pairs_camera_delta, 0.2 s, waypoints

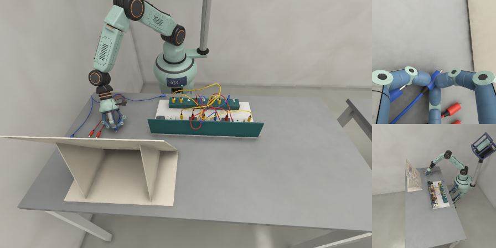R -356 21 891, 21 95 22, -68 31 -66, 10, tips 0 -14 132, 9 5 130, -12 9 132. Base. Camera 688, -2 -67 -74

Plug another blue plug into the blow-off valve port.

position x=+0 y=-16 z=-16 rotation rx=-0.1 ry=+0.0 rz=+0.0 grip=-10 thumb thumb_x=+0 thumb_y=+5 thumb_z=-3 index index_x=-1 index_y=+0 index_z=+0 middle middle_x=+5 middle_y=-6 middle_z=-4 | base forward=+0 left=+0 turn_left=+0.0
